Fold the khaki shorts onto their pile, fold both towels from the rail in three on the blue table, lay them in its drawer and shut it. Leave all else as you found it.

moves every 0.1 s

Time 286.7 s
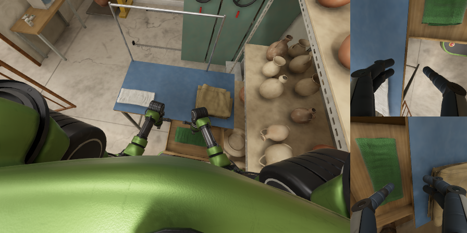C569 R533730319506594534516465592059t500461646i512538646m488537646e554655235 L473729329505594534483535408059t500539645i512462647m488462646e441654248

B506533500
L495501500499500499500 B508542500
R496499500499500500500 B509549500
B510556500
B511561500
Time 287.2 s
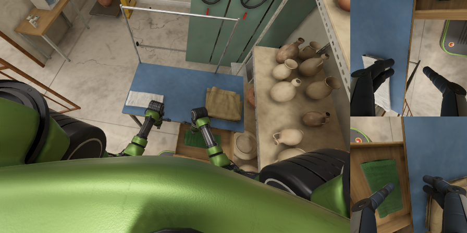C569 R534730319506594534516466593059t500461646i512538646m488537646e556655234 L473730329506594534484534407059t500539645i512462647m488462646e443654247

B512565500
R499500499 B512567500
B513569500
B513569500
B512567500
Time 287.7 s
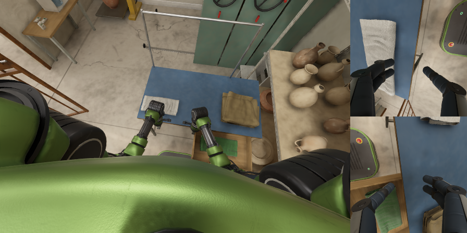C569 R534730319506594534516466593059t500461646i512538646m488537646e556655235 L474730329506594534484534407059t500539645i512462647m488462646e443654248

B511563500
B510558500
B510552500
B508545501
B507537501
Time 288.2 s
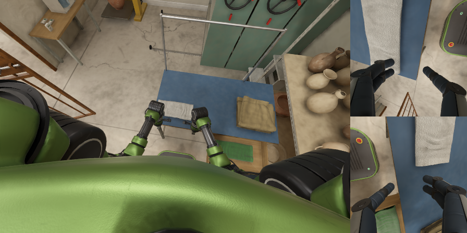C569 R535730318506594533516466593059t500461646i512538646m488537646e557655234 L474730329506594534484534407059t500539645i512462647m488462646e444654247

B505529500
B504519499
B501509500
hold
hold
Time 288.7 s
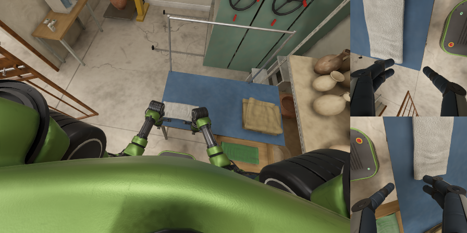C569 R535730318506594533516466593059t500461646i512538646m488537646e557655233 L475730328506594533484534407059t500539645i512462647m488462646e444654247

hold
hold
hold
hold
hold
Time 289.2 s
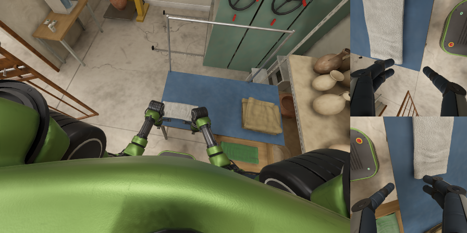C569 R534730319506594533516466593059t500461646i512538646m488537646e556655234 L474730329506594534484534407059t500539645i512462647m488462646e443654247

hold
hold
R501500501t500498500i500502500m500503500 L501500501t500502500i500497500m500497500
R501501504499500500500t500497500i500503500 L501500505499500500500t500503500
R502502509498500500500 L501502510498500500500t500502500
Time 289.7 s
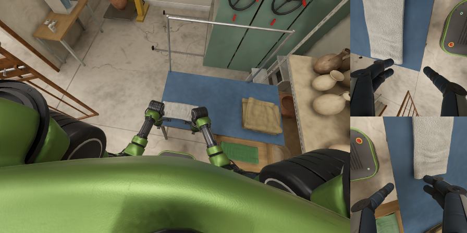C569 R534730319506594533516466593062t500460646i512539646m488539646e556655235 L474730330506594533484534407063t500540645i512461647m488461646e443655248

R502503513497500501500 L501502514497500501500
R503504517496500501500 L502505517496500501500
R504506520495500501500 L503506520495500501500
R504508520494500501500 L503508521494500501500
R504509520494500501500 L503508521494500501500
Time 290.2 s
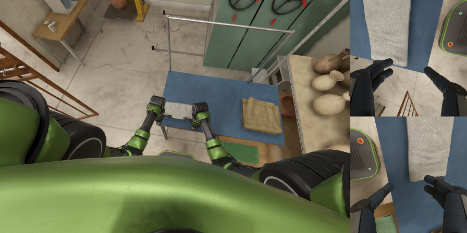C569 R535732324505596529516471594064t500458646i512540646m488540646e554655244 L475732335505596529483529406064t500541645i512460647m488460646e447655257

R504510518494501501500 L503509519494500501500
R503510517494501501500 L503510518494500501500
R503511515493500501500 L503512516493500501500
R503512514493500501500 L502513515493500501500
R503514512492500501500 L502514513493500501500
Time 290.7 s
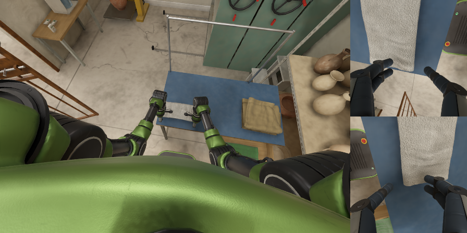C569 R537736331503598520517480596064t500458646i512540646m488540646e552653257 L476736342504598520483521404064t500541645i512460647m488460646e451654270

R502515511493500501500 L502515511493500502500
R501517509493500501500 L502517509493500502500
R501518506493500501500 L501518507493500501500
R501518504494500501500 L501518504494500501500
R501517502495500501500 L500516502495500500500
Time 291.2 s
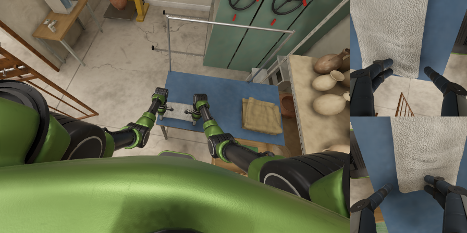C569 R537743335502600510518490598064t500458646i512540646m488540646e550649270 L476743346502599510482510402064t500541645i512460647m488460646e455650283

R500513501 L500513501496500501500
R500510500 L500510500
R500505499499500500500
hold
Rm500502501
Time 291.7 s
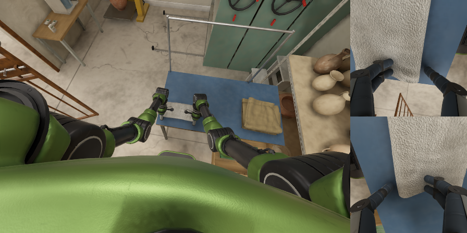C569 R537747336501600507518492598064t500458646i512540646m488540646e550647275 L477747348501600507482507402064t500541645i512460646m488460646e456649288

Ri500501501 Lm500499501
R500503499
hold
Li500498501m500498501
hold
Rt500501500i500500501m500500501 Lt500499500i500500501m500500501
R500503500501500500500t500504499i500497500m500497500 L500504500500500500500t500496499i500503500m500503500
R501504501502500500500t500510499i500493500m500493500 L500504501502500499500t500496500i500504500m500504500
R501504501502500500500t500518496i500486498m500486498 L500504501t500495500i500504500m500504500
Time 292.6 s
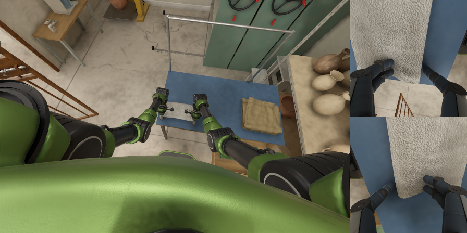C569 R537747337502600509518491598058t500462645i512537646m488537646e550647275 L477747348501600509483509402059t500539645i512463646m488463646e456649288

R501504501t500518496i500485498m500485498 L500504501502500500500t500488499i500509500m500509500
R500504500501500500500t500513497i500486498m500486498 L500505502t500480496i500515498m500515498
R500503500t500505500i500491500m500491500 L500505502501500500500t500480496i500516498m500516498
R501503500t500500502m500495501 L500504500t500479493i500520496m500520496
R501503499500500500500t500498502i500497501m500498501 L500503499500500500500t500488497i500515498m500515498
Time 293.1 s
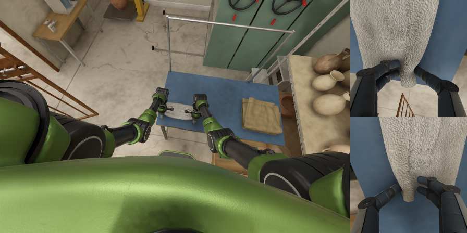C569 R538747338502599512518488598028t500479642i512525645m488524644e550647274 L477747350502599512483512402028t500519642i512474644m488474644e456649287

R501503500501500499500t500497502i500499501m500500501 L500503499501500500500t500496501i500509500m500509500
R501503500t500496502i500503502m500503502 L500503500t500502503i500504501m500504501
R501503501501499499500t500496502i500502502 L500503500501500500500t500504502i500500501m500500501
R501504502501499500500t500499501i500500502m500501502 L500504501501500500500t500507503i500497502m500497502
R501504502502500500500t500505499i500498500m500498500 L500504501502500500500t500509503i500495502m500494502
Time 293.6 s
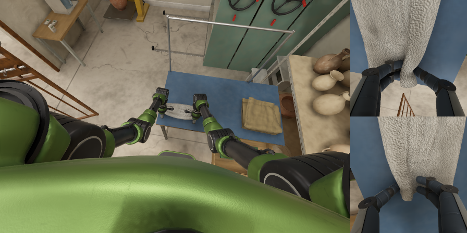C569 R538747340502599514518486597031t500475645i512523646m488523646e550647275 L477747351502599514483514403017t500517643i512483644m488483644e456649288

R501504503502500500500t500513496i500492498m500492498 L500504502502500500500t500505502m500495502
R501504503503500499500t500521492i500486496m500486496 L500503503503500499500t500498500i500498502m500498502
R501503502503500499500t500521491i500484495m500484495 L500504503503500499500t500492498i500503500m500503500
R501503501t500517493i500485496m500485496 L500504504503500499500t500484494i500509498m500509498
R501503501502500500500i500486496m500485496 L500503503503500500500t500478491i500514496m500513496
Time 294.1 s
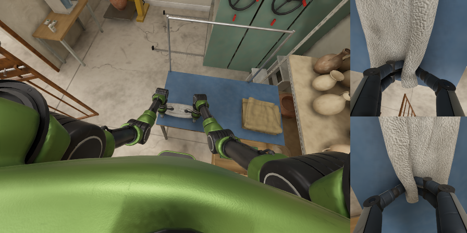C569 R538747341503598518518482597010t500489640i512517644m488516644e550648273 L477747352503598517483518403015t500517643i512485644m488485644e456649286

R501503501i500486496m500486496 L500503502t500481491i500513496m500513496
R501503501t500515493i500486495m500486495 L500503502
R501503501i500486495m500486495 Lt500483493i500513496
R501503502 L500503502
Lm500512497
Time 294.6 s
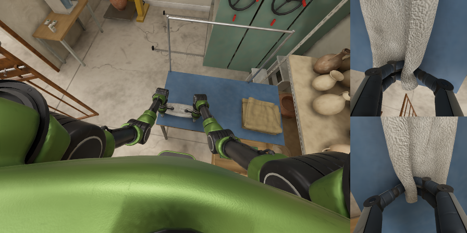C569 R538747342503598519518481597008t500489641i512515644m488514644e550648274 L478747354503598520483520404007t500512642i512487644m488487643e456649287

Ri500486495 Lt500483492i500513495m500513496
hold
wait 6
R500500499500500499500 L499500499
R500496499501500499500 L499497499500500500500
R500490498502500499500 L499490498501500500500
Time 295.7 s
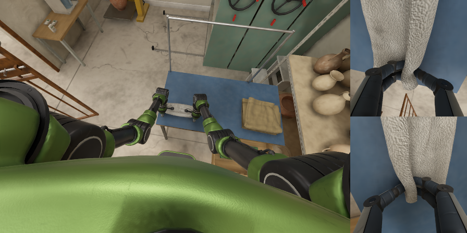C569 R538747342503598519517480597009t500489641i512515644m488514644e550648273 L478746354503598520483520404007t500512642i512488644m488488643e456649286

R500483498503500500500t500516493 L499484497503500499500
R499476496504500499500 L499476495504500499500
R499471495505500499500i500485495 L499472493505500499500t500483492i500514495m500513495
R499469493506500499500t500516493m500485495 L499469492506500499500
R499470493508500499500m500485494 L499470492508501499500
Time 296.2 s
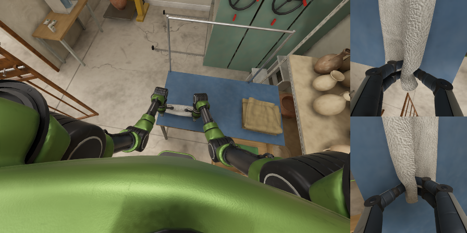C569 R538738341504597524517475595008t500489642i512515645m488514645e551651263 L478738352504597524483525405007t500511642i512487644m488487644e453652276

R499471492508500499500i500484494 L499471492509501499500m500514495
R499472491509500498500t500517492m500484493 L499472492509500499500t500483492
R499473490509500498500 L498473491509500499500i500515494
R499475489509500498500 L498475489509500498500
R498476487509500499500i500483493 L498476487509500498500t500482492
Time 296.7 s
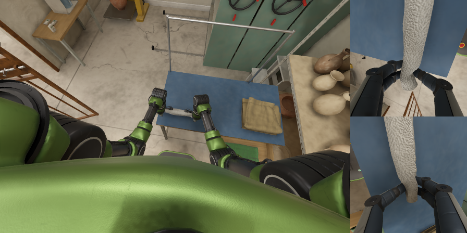C569 R537727338506593535517464592008t500489642i512515646m488514645e552654251 L477727349506593536483536408007t500511642i512487645m488487645e449654264

R498478485509500499500 L498477485509500498500m500515494
R497479483509500499500 L497478483509500499500
R497480481509500498500 L497480481508500499500t500482491i500517493
R497482481508500498500 L496483481508500499500m500516494
R497485481507500499500 L497486482507500499500
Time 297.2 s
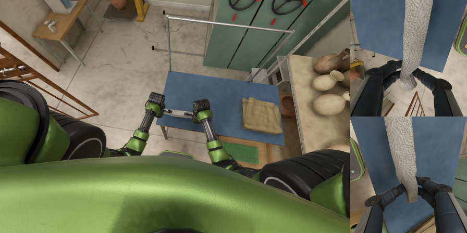C569 R536719332508589546516454587008t500490642i512515646m488514645e555655238 L476719343508588546484547413006t500510642i512486646m488487645e445655252

R498489485506500499500 L497489485506500499500
R499493488 L498492488504500499500
R499496493
hold
R500499498501500500500 L500499498
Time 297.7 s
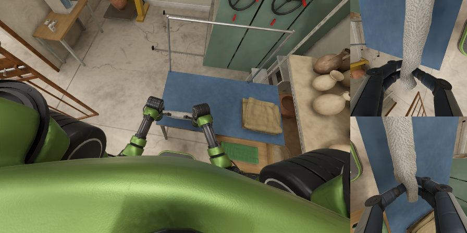C569 R536716329509586550515449585007t500490642i512515646m488514645e556655233 L475716340509586551485552416006t500510642i512486646m488487645e443654246

hold
hold
hold
hold
hold
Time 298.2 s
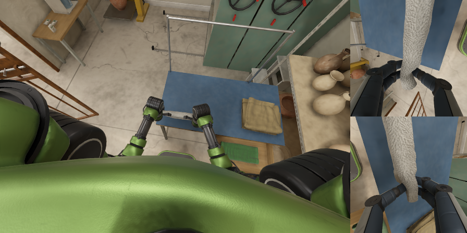C569 R536716328509586551515449584007t500490642i512515646m488514645e557655232 L475716339509586551485551416006t500510642i512486646m488487645e442654245

L499500498
hold
R500499498
hold
hold
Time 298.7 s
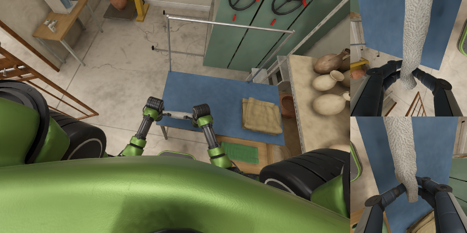C569 R536716328509586551515449584007t500490642i512515646m488514645e557655232 L475716339509586551485551416006t500510642i512486646m488487645e442654245

hold
hold
hold
hold
hold
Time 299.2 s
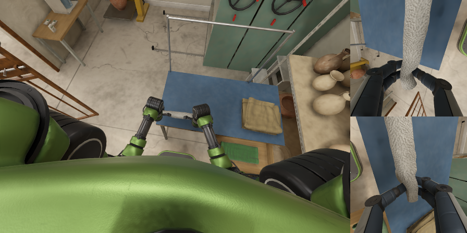C569 R536716328509586551515449584007t500490642i512515646m488514645e557655232 L475716339509586551485551416006t500510642i512486646m488487645e442654245

hold
B500498500
B499491500
B497482500
B494471499
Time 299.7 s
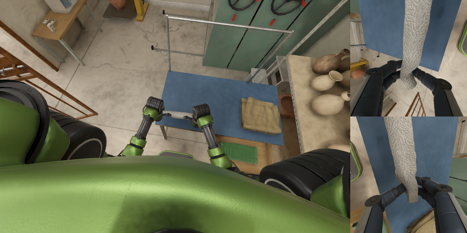C569 R537716328509586551515449584007t500490642i512515646m488514645e559655231 L476716339509586550485551415006t500510642i512486646m488487645e444654244

B492462499
B491452499
B490445499
B489440499
B489436499
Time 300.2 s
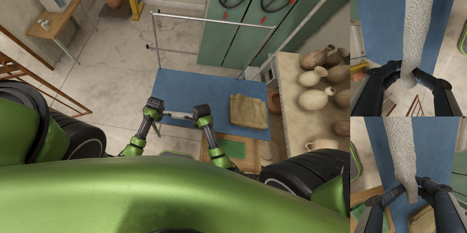C569 R536716328509586551515449584007t500490642i512515646m488514645e557655232 L476716339509586551485551416006t500510642i512486646m488487645e442654245

B488433499
B487431498
B487431498
B488432499
B488435499
